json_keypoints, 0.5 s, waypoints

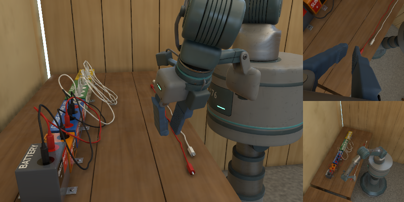R 459 289 919, 3 -45 -89, -99 -10 2, 17. Base. Camera 670 762 1160, -31 -89 -34, -95 33 0
{"arm": {"points": [455.3, 344.0, 1025.8, 477.3, 291.4, 918.6, 440.4, 287.6, 919.3]}, "base": [0.0, 0.0, 0.000]}

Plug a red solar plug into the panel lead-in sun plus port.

{"arm": {"points": [451.8, 291.0, 958.3, 431.6, 275.8, 839.6, 396.8, 282.7, 850.4]}}
